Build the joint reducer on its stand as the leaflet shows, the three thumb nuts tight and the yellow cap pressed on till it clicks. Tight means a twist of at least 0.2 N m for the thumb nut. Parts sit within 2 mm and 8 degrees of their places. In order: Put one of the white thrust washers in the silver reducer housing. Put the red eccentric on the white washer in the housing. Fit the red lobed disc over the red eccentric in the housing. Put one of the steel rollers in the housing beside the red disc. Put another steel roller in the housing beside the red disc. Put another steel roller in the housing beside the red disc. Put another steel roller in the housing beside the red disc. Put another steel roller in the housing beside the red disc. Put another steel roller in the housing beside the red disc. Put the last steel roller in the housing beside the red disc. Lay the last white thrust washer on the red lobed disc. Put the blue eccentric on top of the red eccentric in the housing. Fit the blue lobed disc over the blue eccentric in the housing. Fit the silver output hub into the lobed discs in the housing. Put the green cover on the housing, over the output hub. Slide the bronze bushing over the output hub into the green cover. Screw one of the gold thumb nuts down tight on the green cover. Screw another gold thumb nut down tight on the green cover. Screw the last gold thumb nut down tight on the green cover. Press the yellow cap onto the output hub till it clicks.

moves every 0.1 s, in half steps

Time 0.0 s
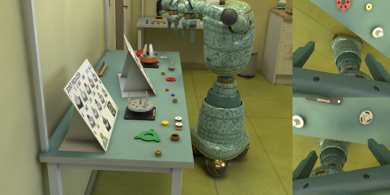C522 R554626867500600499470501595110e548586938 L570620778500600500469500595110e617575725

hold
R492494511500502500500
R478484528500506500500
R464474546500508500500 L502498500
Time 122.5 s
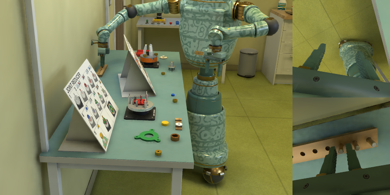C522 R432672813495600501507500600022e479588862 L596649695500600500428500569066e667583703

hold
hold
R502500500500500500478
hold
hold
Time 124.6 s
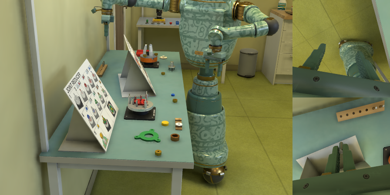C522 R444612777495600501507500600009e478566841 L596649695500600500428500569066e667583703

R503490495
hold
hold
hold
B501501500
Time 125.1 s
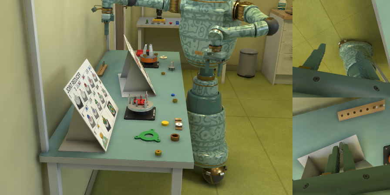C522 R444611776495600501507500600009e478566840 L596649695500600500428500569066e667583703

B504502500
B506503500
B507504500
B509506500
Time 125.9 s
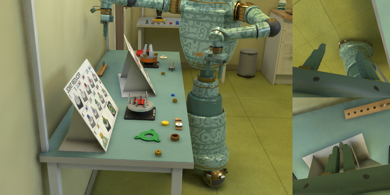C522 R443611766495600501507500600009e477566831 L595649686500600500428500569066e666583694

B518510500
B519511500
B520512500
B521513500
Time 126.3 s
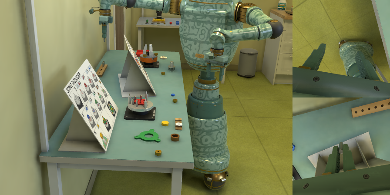C522 R442611756495600501507500600009e477566822 L594649676500600500428500569066e665583685

B523513500
B525514499
B525515499
B525515500
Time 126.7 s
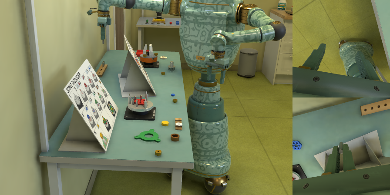C522 R441611745495600501507500600009e476566811 L593649664500600500428500569066e664583673

B526515500
B527515500
B528516500
B528516500
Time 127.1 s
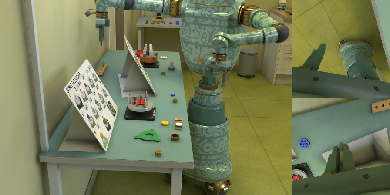C522 R440611731495600501507500600009e475566797 L592649651500600500428500569066e663583660

B527516500
B527516500
B528516500
B528516500
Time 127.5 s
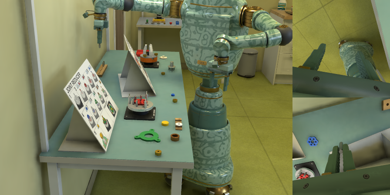C522 R439611718495600501507500600009e474566784 L591648637500600500428500569066e662583646

B527516500
B526515500
B526515500
B525514499
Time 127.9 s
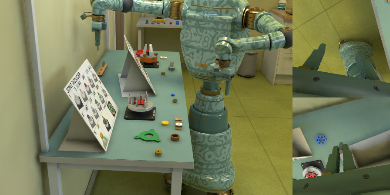C522 R438611705495600501507500600009e473566771 L590649624500600500428500569066e661583633

B524514499
B523513500
B521512500
B520512500
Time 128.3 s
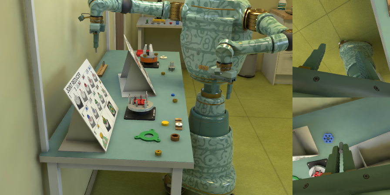C522 R437611694495600501507500600009e472566760 L589649613500600500428500570066e660583622

B519511500
B517510500
B516509500
B514508500
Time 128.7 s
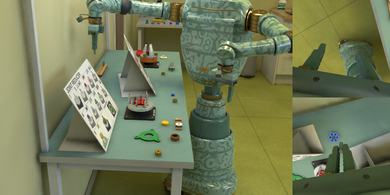C522 R437611686495600501507500600009e471566751 L588649605500600500428500570066e659583613

B513508500
B511507500
B509505500
B506503500
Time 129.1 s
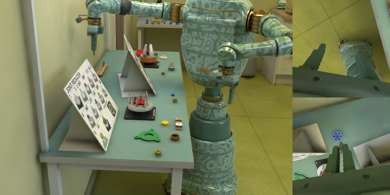C522 R436611681495600501507500600009e471566745 L588649600500600500428500570066e659583608

B505503500
hold
hold
hold
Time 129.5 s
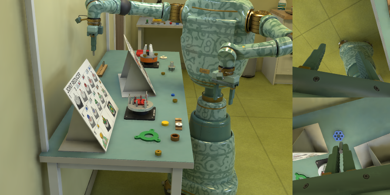C522 R436611679495600501507500600009e470566744 L588649599500600500428500570066e659583606

hold
hold
hold
R519508488500508500500
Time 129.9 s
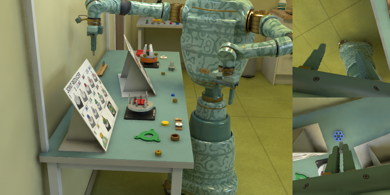C522 R436611679495600501508500600009e470566744 L588649599500600500428500570066e659583606

R539518471500516500500
R564530450500526500500
R583538434500534500500
R596544424500540500500
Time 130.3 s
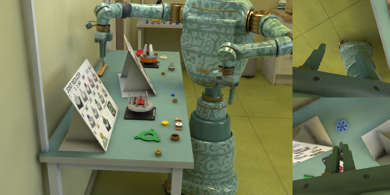C522 R451618668495600502529499596009e471569738 L588649599500600500428500570066e659583606

R598546421498542500500
R598546421498542500500
R600548423498542500500
R600548421498542502500
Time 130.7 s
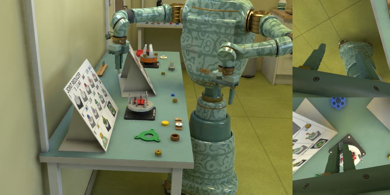C522 R472629651497600504557499582009e475576724 L588649599500600500428500570066e659583606

R600548421498542502500e539546420
R598546422498540500500
R593546428498538500500
R579544437498534502500
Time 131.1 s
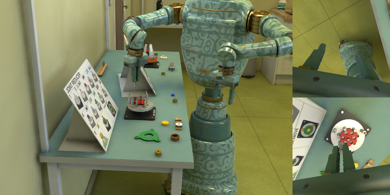C522 R493639635498600504578499562009e485584707 L588649599500600500428500570066e659583606

R564540450498528502500
R540532467498518500500
R522524484498510500500
R508514493
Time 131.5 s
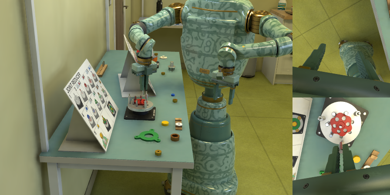C522 R500646629498600504585499553009e492589699 L588649599500600500428500570066e659583606

hold
hold
hold
R502502502
R501506504
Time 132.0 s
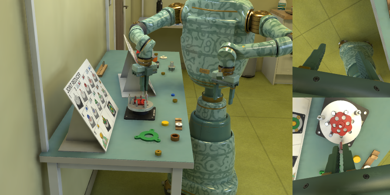C522 R500646629498600504585499553009e493590699 L588649599500600500428500570066e659583606

R499508504
R500510502
R500510500
R502510500
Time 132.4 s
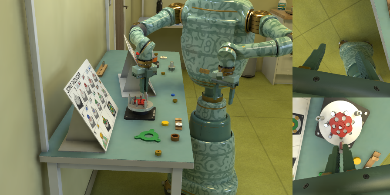C522 R500649629498600504585499553009e493591699 L588649599500600500428500570066e659583606

R502510500
R500510500
R500510502
R502510502
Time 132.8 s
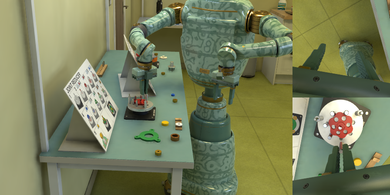C522 R500651629498600504585499553009e493592699 L588649599500600500428500570066e659583606

R500512500
R500512500
R502510500
R502510502
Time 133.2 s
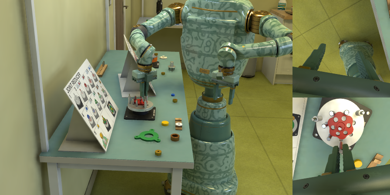C522 R500654629498600504585499553009e494594699 L588649599500600500428500570066e659583606

R500510502
R500510502
R500510500
R500510500
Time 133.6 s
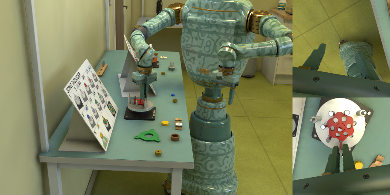C522 R500656629498600504585499553009e494595699 L588649599500600500428500570066e659583606

R500508500
R502506502
R502504502
R500504500
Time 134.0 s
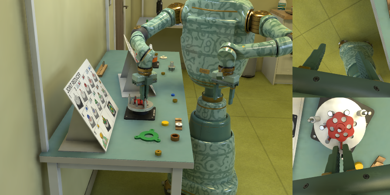C522 R500658629498600504585499553009e494596699 L588649599500600500428500570066e659583606

R500506500
R500508500
R500510502
R502510502
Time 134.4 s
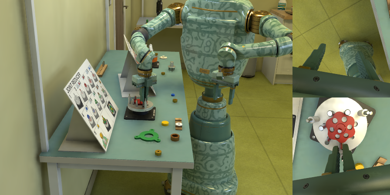C522 R500660629498600504585499553009e495597699 L588649599500600500428500570066e659583606

R502512500
R500512500
R500510500
R502512502
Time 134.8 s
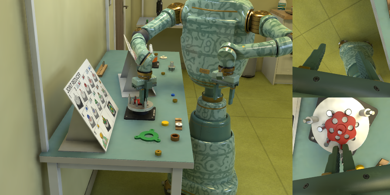C522 R500662629498600504585500553009e496598699 L588649599500600500428500570066e659583606

R502508502
R502504502502500500500
hold
hold
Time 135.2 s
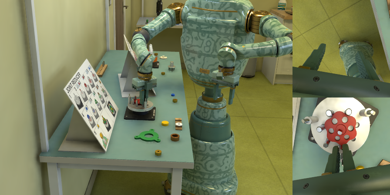C522 R500663629498600504585500553009e496599698 L588649599500600500428500570066e659583606

R500498500500500500500
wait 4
R500500502500500500510
R500500502500500500506
hold
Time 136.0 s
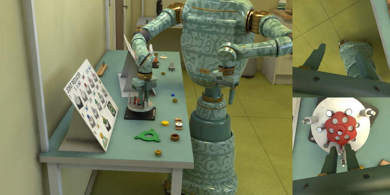C522 R500663629498600504585500553015e496599698 L588649599500600500428500570066e659583606

hold
hold
hold
R502476500
R499454504500498500500
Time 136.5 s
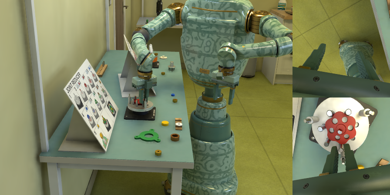C522 R500660629498600504585500553015e496598698 L588649599500600500428500570066e659583606

R482436519500492500500
R460432535500482498500
R436430554498472498500
R418434571498464498500
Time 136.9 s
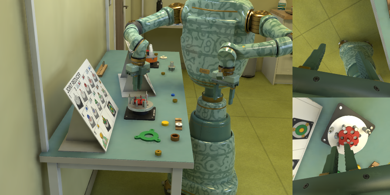C522 R490646637497600502576501565015e486589706 L588649599500600500428500570066e659583606

R410438577500460498500
R410438577501458496500
R408436577501458496500e460460582
R408436579500460498500e467462577
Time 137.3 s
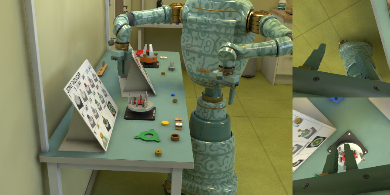C522 R471633653498600501553500585015e475580723 L588649599500600500428500570066e659583606

R410438577500460498500
R408436579500460498500
R411436575500460498500
R418442571503462496500
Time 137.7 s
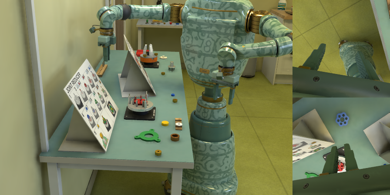C522 R452620669499600499526501597015e471571738 L588649599500600500428500570066e659583606

R428450562502468498500
R440458551500474498500
R458470536500482498500
R475480523500488500500
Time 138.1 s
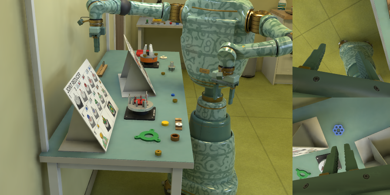C522 R440612678501600499508501600015e470566744 L588649599500600500428500570066e659583606

R487490512
hold
hold
hold
B499499500
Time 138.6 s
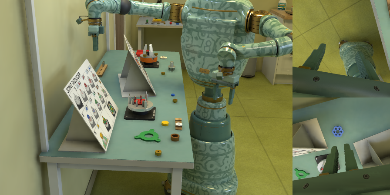C522 R439611679500600500507500600015e471565744 L588649599500600500428500570066e659583606

B495497500
B489494500
B483490500
R503498505500500500500 B477486500
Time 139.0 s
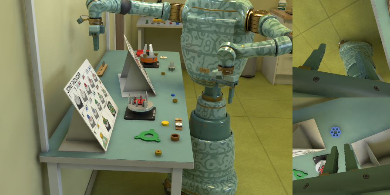C522 R440611684500600500507500600015e471565749 L588649604500600500428500570066e659583611

B471483500
B467481500
B463478500
B458476500
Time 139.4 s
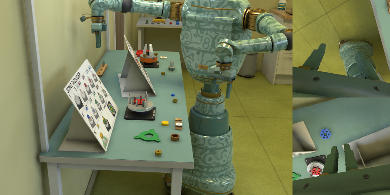C522 R441611700500600500507500600015e472565765 L589649620500600500428500570066e660583627

R499498504 B455474500
B453472500
B450471500
B449471499
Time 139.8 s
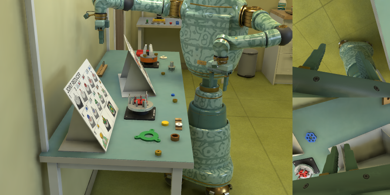C522 R442611723500600500507500600015e474565788 L591649643500600500428500570066e662583650

B448470499
B449470500
B451471500
B452472500
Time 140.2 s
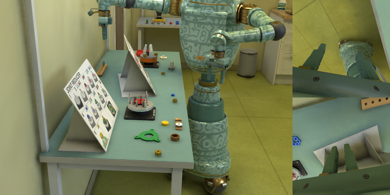C522 R444611748500600500507500600015e476565813 L593648668500600500428500570066e664583675

B454473500
B458475500
B460477500
B465480500
